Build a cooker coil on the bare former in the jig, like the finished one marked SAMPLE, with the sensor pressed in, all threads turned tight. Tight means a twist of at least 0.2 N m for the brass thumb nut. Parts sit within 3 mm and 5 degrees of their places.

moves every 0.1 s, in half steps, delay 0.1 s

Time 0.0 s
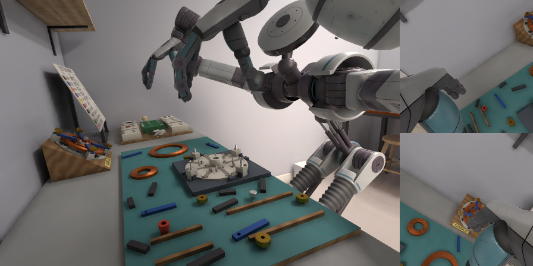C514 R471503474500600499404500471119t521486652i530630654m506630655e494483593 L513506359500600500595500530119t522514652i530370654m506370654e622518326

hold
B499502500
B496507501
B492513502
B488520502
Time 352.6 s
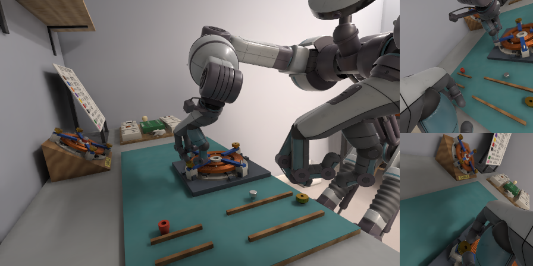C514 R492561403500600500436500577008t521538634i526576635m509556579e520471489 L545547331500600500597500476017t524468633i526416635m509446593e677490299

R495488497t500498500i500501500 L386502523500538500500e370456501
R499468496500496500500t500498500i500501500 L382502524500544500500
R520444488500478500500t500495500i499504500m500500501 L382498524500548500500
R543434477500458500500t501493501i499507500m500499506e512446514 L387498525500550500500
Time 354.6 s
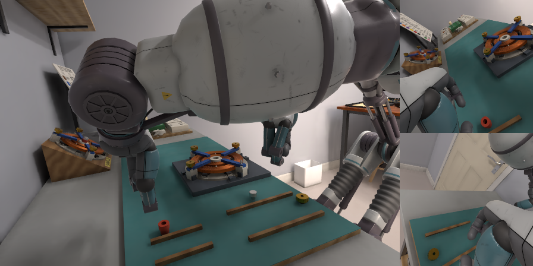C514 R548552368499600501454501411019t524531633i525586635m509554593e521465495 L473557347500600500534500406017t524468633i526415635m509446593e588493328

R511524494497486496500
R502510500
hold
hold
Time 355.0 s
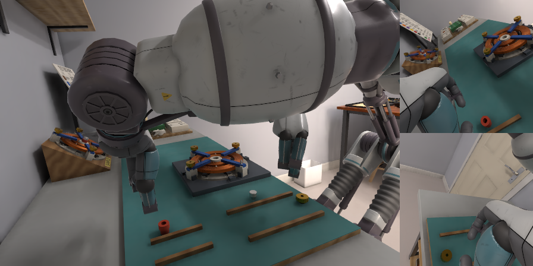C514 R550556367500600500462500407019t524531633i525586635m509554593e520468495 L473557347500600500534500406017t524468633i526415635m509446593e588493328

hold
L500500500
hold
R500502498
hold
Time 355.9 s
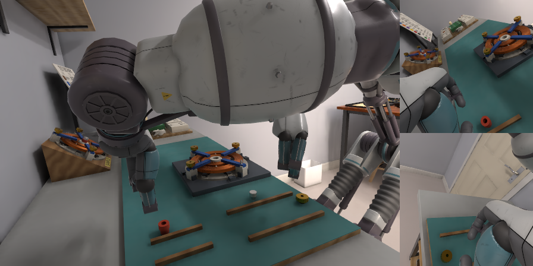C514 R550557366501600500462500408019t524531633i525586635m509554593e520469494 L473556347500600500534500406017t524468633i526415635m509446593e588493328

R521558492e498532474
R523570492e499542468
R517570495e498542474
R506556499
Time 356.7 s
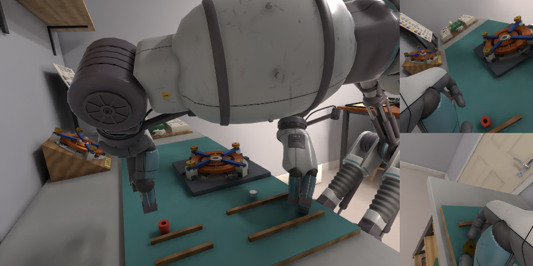C514 R555576365500600500462500407019t524531633i525585634m509554593e518481488 L473556347500600500534500406017t524468633i526415635m509446593e588494328

Ri500500501
hold
R500504502t500502500
R498500502t500505500i500496501
R498496500
R498496500
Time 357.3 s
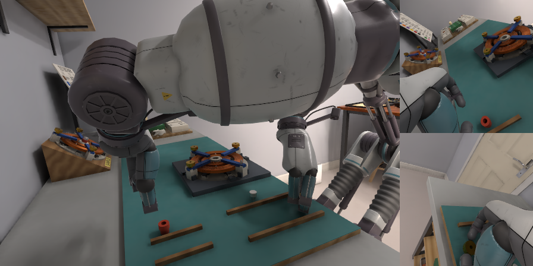C514 R554575365501600500462500407014t524534633i526583635m509554593e518481489 L473557347500600500534500406017t524468633i526415635m509446593e588494328

Rt500502500i501495500
Ri501495500
Rt500501500i501495500
Rt500499499i500499499
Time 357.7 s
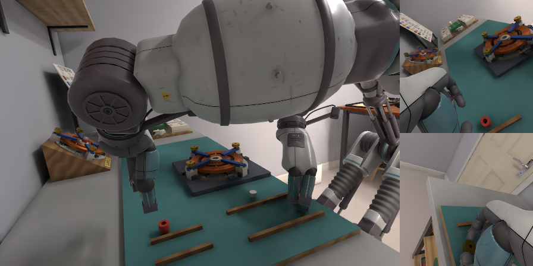C514 R554575365501600500462500407010t524535634i527578635m509554593e518481489 L473557347500600500534500406017t524468633i526415635m509446593e588494328

Rt500503498i500497498m500500498
Rt501506497i501495497m500499496
R500496500t501507497
R500482500500494500500t501508498i501493498m500500496
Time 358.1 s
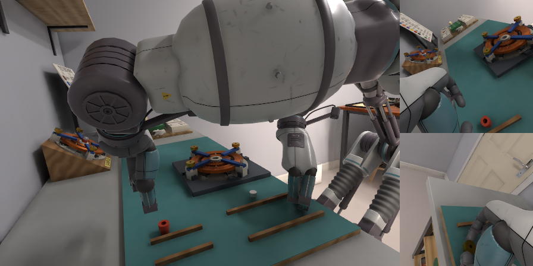C514 R554575365501600500462500407008t524537632i527577634m509554589e518480489 L473557347500600500534500406017t524468633i526415635m509446593e588494328

R498466500500486500500m500500496
R497456505500466500500m500500496e504450524
R495454509502448500500i502492497m500500496e512426522
R491458510500444500500m500500496e510436525
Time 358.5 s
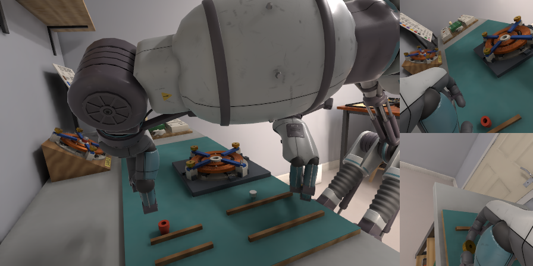C514 R554567366499600501484501401008t524537633i526577635m509554584e520471492 L473556347500600500534500406017t524468633i526415635m509446593e588493328

R489466510500448498500
R488472512500450498500i501492497m500500497
R488476512499450496500e474570541
R487482516499446496500m500501498e467626544 Le500500500
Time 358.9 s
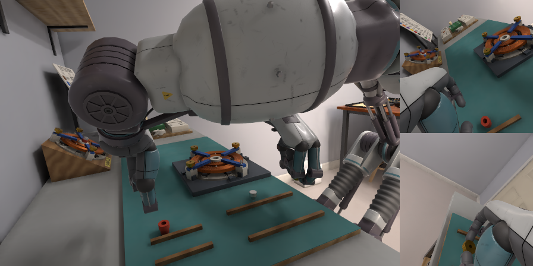C514 R552561368499600500520500402008t524537633i527577635m509554581e518472498 L474556347500600500534500406017t524468633i526415635m509446593e588493328

R485484519500442498500e471650533
R481486521500438498500
R480486524502430498500m500501499
R480488526502424498500
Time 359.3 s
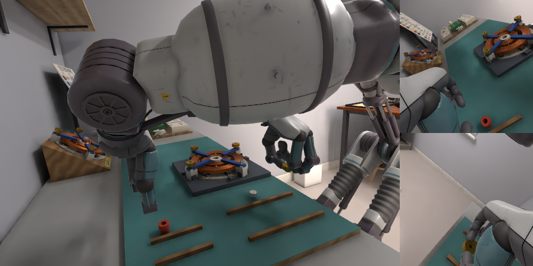C514 R548557373499600499561500421009t524537633i527577635m509555579e514497503 L473557347500600500534499406017t524468633i526415635m509446593e588493328

R480490528502420498500e506546463
R478494528502418500500e510528448
R478494528502416500500e512518439
R478498528504416499500e514508439
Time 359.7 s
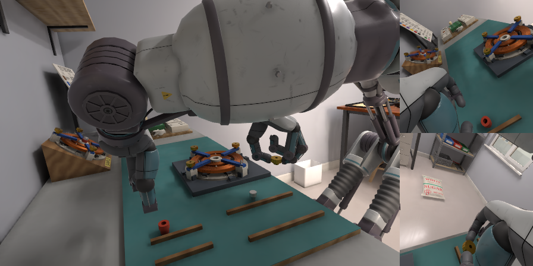C514 R544556379500600499594500467009t524537633i527577635m509556579e515504495 L473557347500600500534500406017t524468633i526415635m509446593e588493328

R476498528504418499500e515490435
R476500528502418502500e515478443
R477498530502416502500e515478447
R477500532504416501500e516478449
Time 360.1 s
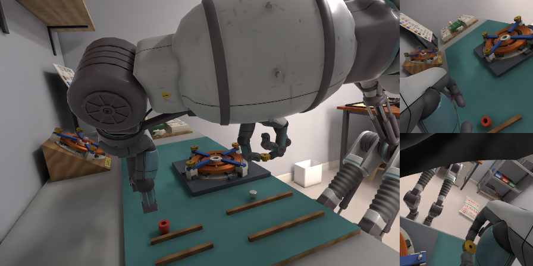C514 R539556385501600498597500526009t524537633i527577635m509556579e518502484 L473557347500600500534500406017t524468633i526415635m509446593e588494328

R475500533504418501500e516442453
R473500533503418504500e516408465
R472496537503418504500e518394475
R472500541502420502500e514422486
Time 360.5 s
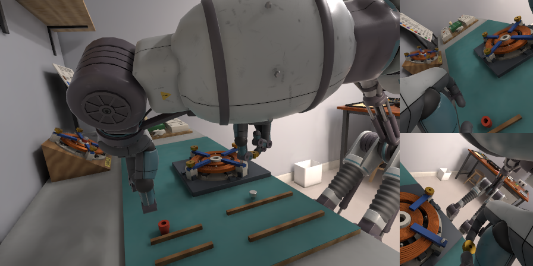C514 R533556392501600499566500575009t524537633i527577635m509556579e521487477 L473557347500600500534500406017t524468633i526415635m509446593e588494328

R470498539502430502500e506450501
R473500535502444502500e499478508
R480500526502464502500e499488506
R488502514502482502500e499494506
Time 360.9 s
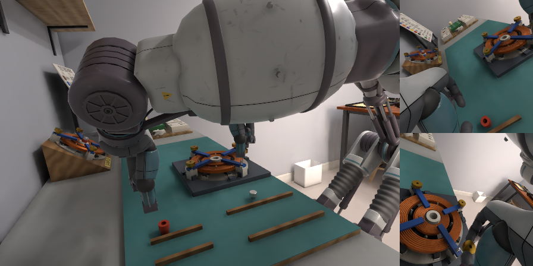C514 R528555399501600499531500595009t524537633i527577635m509556579e521481479 L473556347500600500534500406017t524468633i526415635m509446593e588493328

R495502507502492502500e500498500
hold
hold
R500500500
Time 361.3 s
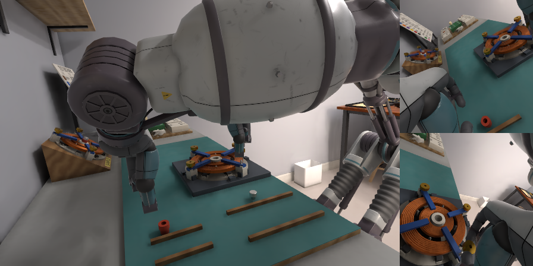C514 R528556400500600500528500596009t524537633i527577635m509556579e521480479 L473557347500600500534500406017t524468633i526415635m509446593e588493328

R500502500502500500500
R500510498505500495500e506498487
R502518498509500492500e509496480
R500518498e509490482
R500514498e506490489
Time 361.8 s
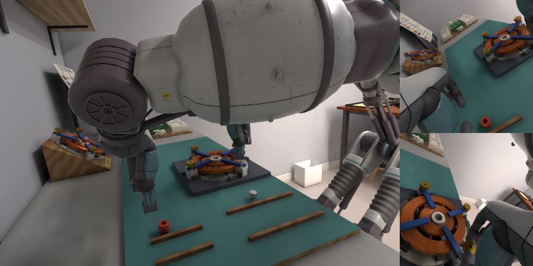C514 R528558400504600505528495596009t524537633i527577635m509556579e523479476 L473556347500600500534500406017t524468633i526415635m509446593e588493328

R500514502e501500496
R500510500e500502500
hold
hold
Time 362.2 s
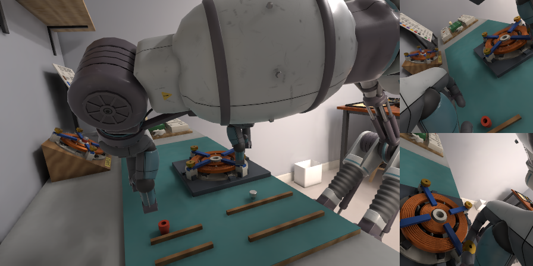C514 R528560400504600505528494596009t524537633i527577635m509556579e523479475 L473556347500600500534500406017t524468633i526415635m509446593e588493328

hold
hold
R502500502498500502500
R502498502499500504500
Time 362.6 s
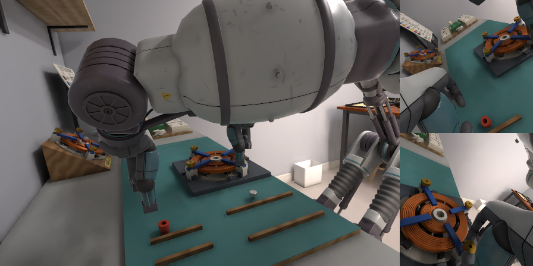C514 R528560400504600505528495596009t524537633i527577635m509556579e523479475 L473557347500600500534500406017t524468633i526415635m509446593e588493328

R502502502t502507498
R500506500500500502500
R500506500
hold
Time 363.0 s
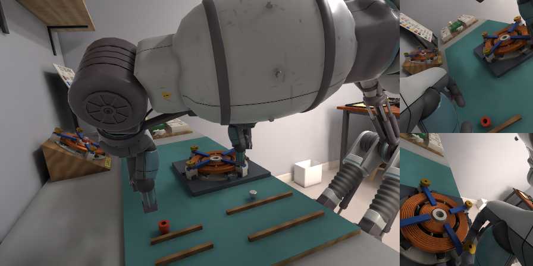C514 R528561400501600504528496596009t525537633i527577635m509556579e523479475 L473557347500600500534500406017t524468633i526415635m509446593e588493328

hold
R500504500t501508497i501492496
R500506500500504500500t501509497
R500506500500522500500i501491496e497508507
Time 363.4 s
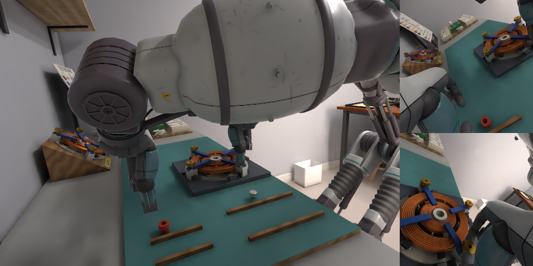C514 R528562400501600504528496596009t525537633i527577635m509556579e523480475 L473556347500600500534500406017t524468633i526415635m509446593e588493328

R500500498500548500500
R500500498500578500500e487514529
R500500498500602500500e480514552
R499500496500612500500e475512569 Le500494502
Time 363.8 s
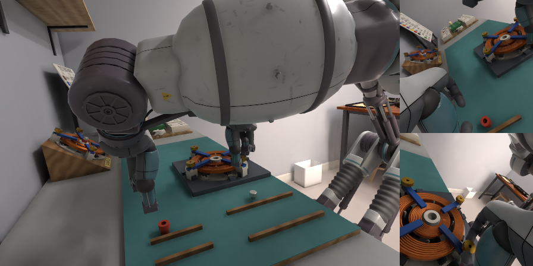C514 R528562400502600503564496576009t525537633i526577635m509556579e520482481 L473557347500600500534500406017t524468633i526415635m509446593e588493328

R497500496498614498500e469530594
R498500498498614498500
R496500499498616498500
R496500499498616498500e485492626
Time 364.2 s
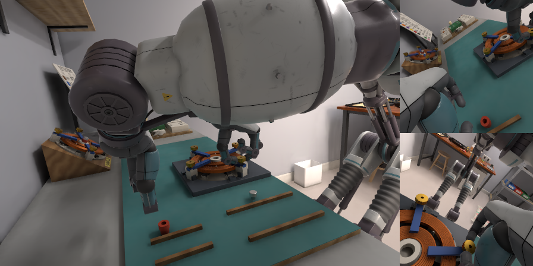C514 R528562399503600501600497505009t525537633i526576635m509556579e515487502 L473557347500600500534499406017t524468633i526415635m509446593e588493328

R496500501496614499500
R496500501496612499500e503454617 Le500496502
R496502501496610499500
R498500500496592501500e521412563
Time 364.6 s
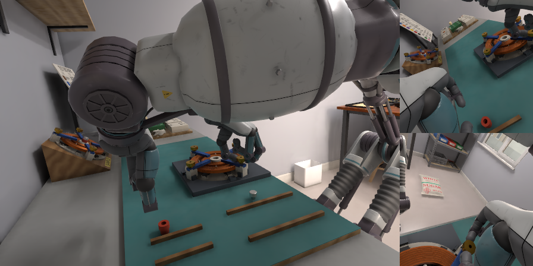C514 R527562399503600499572497430009t525537633i526576635m509556579e515477524 L473556347500600500534500406017t524468633i526415635m509446593e588493328

R498500502496574501500
R498500500498564502500
R498500500498558502500
R500500502496548503500e544390462
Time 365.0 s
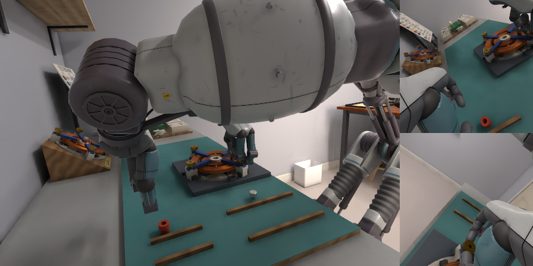C514 R526562399501600497525497403009t525536633i527576635m509556579e522454525 L473556347500600500534500406017t524468633i526415635m509446593e588493328

R500502502498538502500
R500502500500534500500e562388423
R500502500500534500500
R498500502500526502500
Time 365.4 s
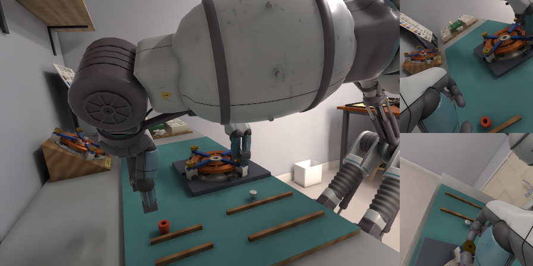C514 R526562399500600495497495400009t525536633i526576635m509556579e535432510 L473557347500600500534500406017t524468633i526415635m509446593e588493328

hold
R496500501
R496500501500500500500
hold
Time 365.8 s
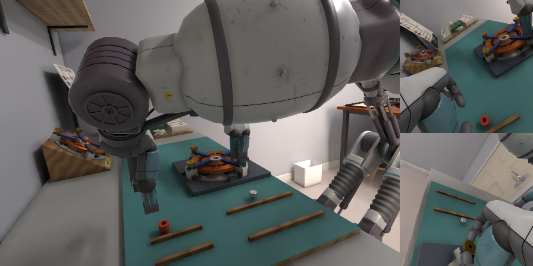C514 R526562399499600495489495401009t525536633i526576635m509556579e541425502 L474557347500600500534500406017t524468633i526415635m509446593e588493328

hold
hold
R500500500500498500500
R500500500500496500500
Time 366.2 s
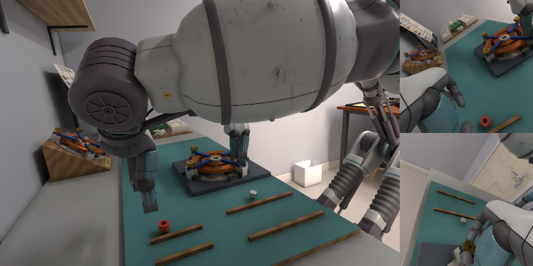C514 R526562399499600496489496401009t525536633i526576635m509556579e541425502 L474556347500600500534500406017t524468633i526415635m509446593e588493328

R500500500500496500500
R500500500500496500500
hold
hold
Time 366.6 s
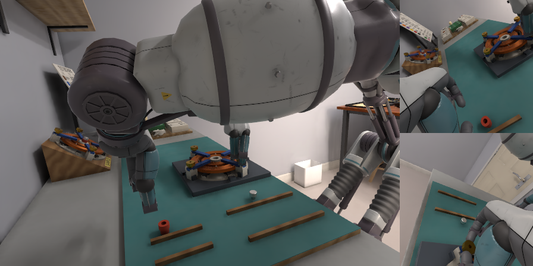C514 R526562399499600496492496400009t526536633i526576635m509556579e538427505 L473557347500600500534500406017t524468633i526415635m509446593e588493328

hold
R502496500506492497500t500505498i501496498
R502492498510484496500t499500500i500499500
R498492500508472497500t501500500i500501500
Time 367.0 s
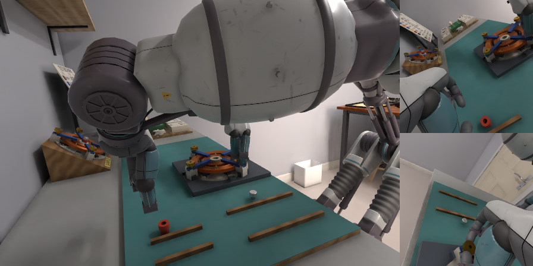C514 R527562399500600498495498400010t525536634i526577635m509556579e532436513 L474556347500600500534500406017t524468633i526415635m509446593e588493328

R500494500502460500500t501500500
R500496500500452498500t500499499i500501499
R502498498498440498500e448648543
R502500498498430498500t500498499i500502499
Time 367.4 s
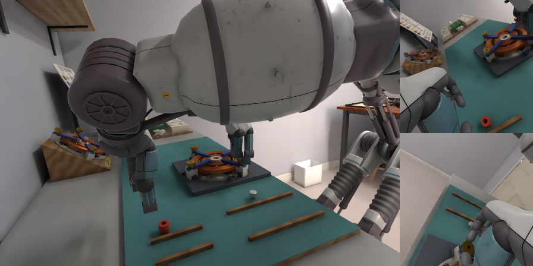C514 R527561399500600501524501403012t526534634i526579635m509556579e519464527 L473556347500600499534499406017t524468633i526415635m509446593e588493328

R502502498500422498500e471614485
R502502498501410496500t500499500i500501500e477594449
R503502495502398498500t500501500i500501500m500499502
R505502495500392498500e493560398
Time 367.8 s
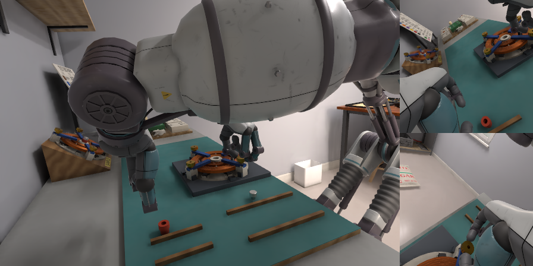C514 R527561399500600500575500434015t526533633i526581635m509556579e514486520 L473557347500600499534499406017t524468633i526415635m509446593e588494328

R505500495500388498500e503530384
R506500497502388500500
R506502497502388502500m500500501e516506380
R506502499504388501500t499500500m500500506e523484385
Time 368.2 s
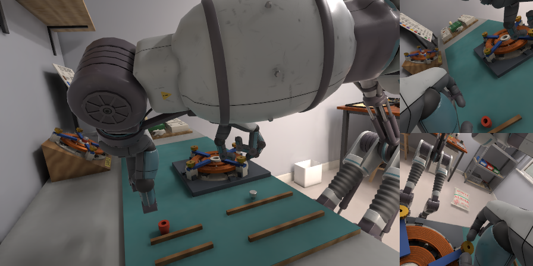C514 R527561399501600498600499507013t526534633i526581635m509555581e515491499 L473557347500600500534500406017t524468633i526415635m509446593e588493328

R504500499504386501500t499501500m500500507e527472396
R504500499503386504500m500499509e526472415
R504502501503390504500m500500506e523474433
R504500501503410504500m500500504
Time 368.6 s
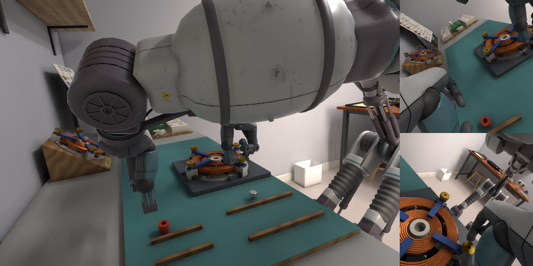C514 R528561399502600499563500578012t525535633i526581635m509554589e519487482 L473557347500600500534500406017t524468633i526415635m509446593e588493328

R502500502503434504500m500500502e512480474
R500502500503464504500
hold
R500498498500498502500
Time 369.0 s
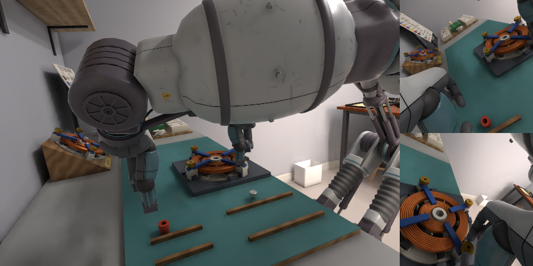C514 R528561400501600500528499596012t525535633i526581635m509554592e521484479 L473557347500600500534500406017t524468633i526415635m509446593e588493328

hold
Rt499498500i499503500 Lt500501500
Rt499497500
Rt500497500
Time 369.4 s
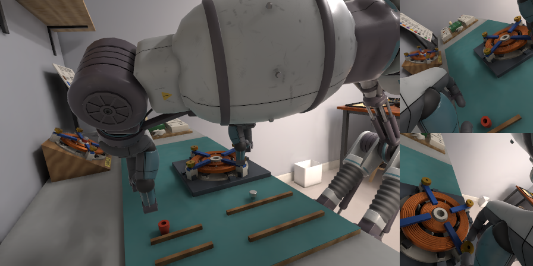C514 R528561399501600500527499596014t524534633i526583635m509554592e521484479 L473557347500600500534500406018t524468633i526415635m509446593e588493328

hold
L500498502
L507488507500496500500
R500498500 L516478513500488500500
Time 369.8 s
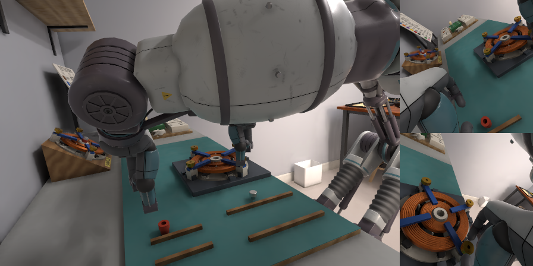C514 R528561399501600500527499596017t524532633i525584635m509554592e521484478 L474556348500600500535499406018t524469633i526415635m509446593e589493327

R500482502 L533482529500468500500
R502464502 L550492544500450500500
R498444511500508500500e510432509 L557498551500440502500e599456439
R492432524500518500500e506422525 L553498550502438502500e588446457
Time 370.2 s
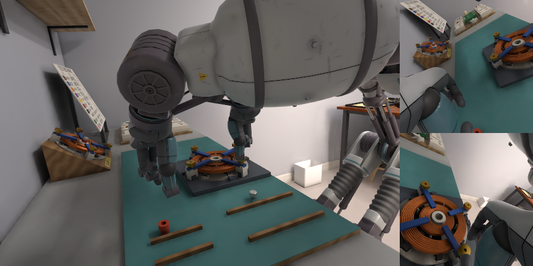C514 R528555400501600500529499596017t524532633i525584635m509554592e521478480 L482554355501600498562498422018t524469633i526415635m509446593e605486316

R484428539500528500500e497442545 L548498547502438502500e572438472
R479458554500534500500e486480563 L539502540502442502500e556434485
R472482563500538500500e482492576 L532502535502448502500
R473494567500542498500e481500580 L529502530500450502500
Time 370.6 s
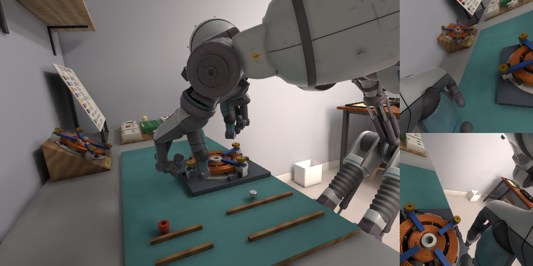C514 R524544410500600500550500586017t524532633i525584635m509554592e520471492 L491553363500600500589500454018t524469633i526415635m509446593e616472313

R476496565502542498500e485498580 L531500527500452500500e520440509
R478496560502542498500e488498575 L531498527500454500500e515468504
R479500556500542500500e490502575 L531502527500452498500e511504494
R476500561500548500500e492502584 L529502530500446500500e504530489
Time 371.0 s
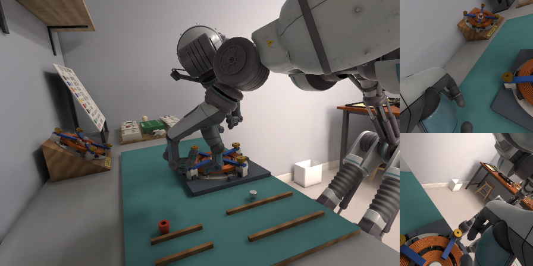C514 R520544423500600500574500567017t524532633i525584635m509554592e517470508 L497553369500600500599500486018t524469633i526415635m509446593e620465313

R473502569502556500500e496502598 L532502533500440500500e498548486
R470500576500562498500e500504609 L535498537498432500500e483540495
R469500582500568498500e503518625 L541498542498426498500e462510514
R468500586500574498500e511522636 L544498545498422498500e442486532
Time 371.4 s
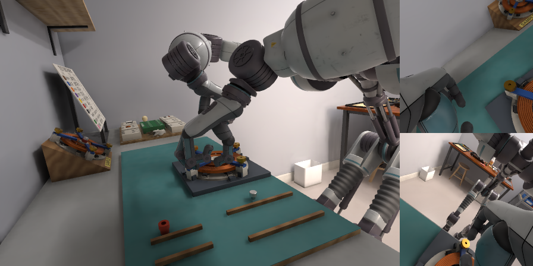C514 R514544438500600500596500529017t524532633i525584635m509554592e517471530 L505554376500600501594500533018t524469633i526415635m509446593e617472312

R468500588500576498500e521516638 L546500547498420498500e430472544
R466500589500576500500e531508639 L549502549498418498500e421474552
R468500588500576500500e541506637 L551500548497418496500e415478559
R468500588500576500500e549508636 L555502552497420494500e414474567
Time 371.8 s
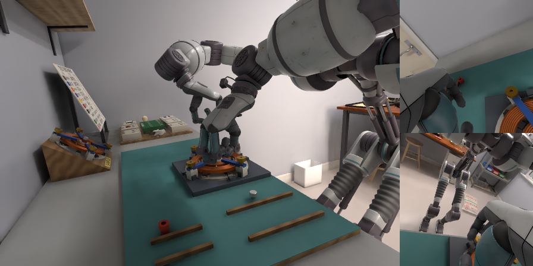C514 R507544457500600501597500474017t524532633i525584635m509554592e523473559 L515553386498600501560500580018t524469633i526415635m509446593e604467321

R466500589498574500500e557510633 L558500557497424494500e418472570
R465500593498574500500e564512627 L558500557497432494500e428478567
R463498597500572500500e571514624 L548500547497450494500e445494550
R464500599500570500500e576520615 L536502533497468494500e463500533
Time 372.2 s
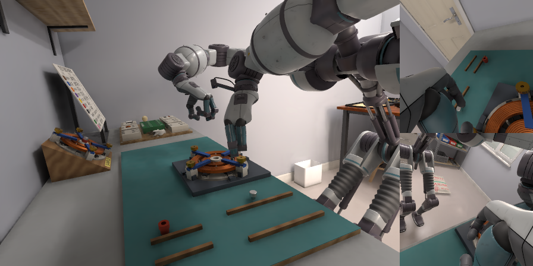C514 R500544476500600500569500428017t524532633i525584635m509554592e537476585 L526553397498600500518500598018t524469633i526415635m509446593e591464333

R462506600500564500500e576524605 L519502515499484496500
R465510593498554500500e572526589
R473518571500538500500e553522562
R483520543500522502500
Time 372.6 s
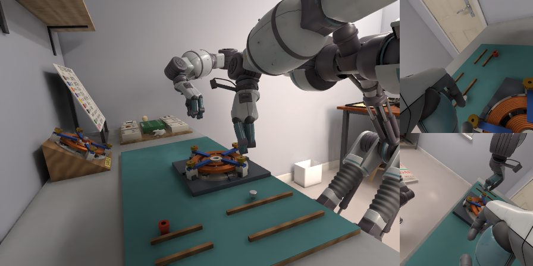C514 R494546495501600500536499407017t524532633i525584635m509554592e551481603 L529553399499600500511500599018t524469633i526415635m509446593e589464335

R493514517
L500500498500500498500
R500498498500500500500 L500500500
hold
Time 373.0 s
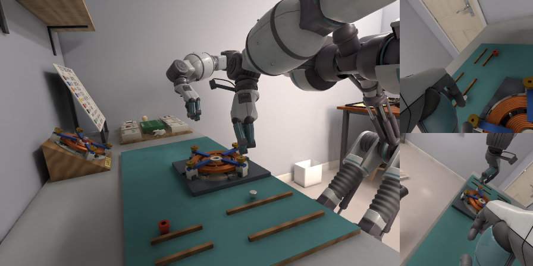C514 R493548497500600500533500405017t524532633i525584635m509554592e552482605 L528553399500600500511500599018t524469633i526415635m509446593e588464335

hold
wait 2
L500500500
hold
hold
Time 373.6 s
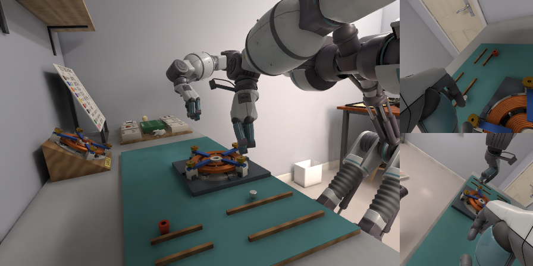C514 R493547497500600500532500405017t524532633i525584635m509554592e552482605 L528553399500600500511500599018t524469633i526415635m509446593e588464335

L497518505t500499500
L493536505t500497499i500502499m500500499
L494540503t500498500i500501501m499500500
L498530500t500498499i500502500
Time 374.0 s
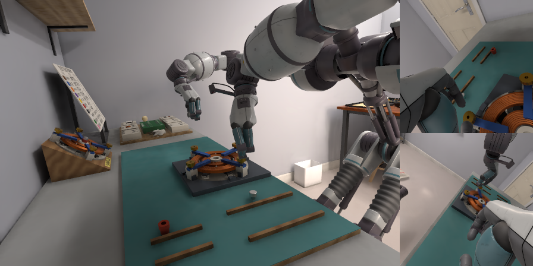C514 R493548498500600500532500405017t524532633i525584635m509554592e552482605 L528559399500600500511500599016t524467633i526417635m509446592e586467336

L500516502t501495498i501505498m500500497
Lt500501500i500501500m500500501
Lt500501501i500499501
Lm500500502
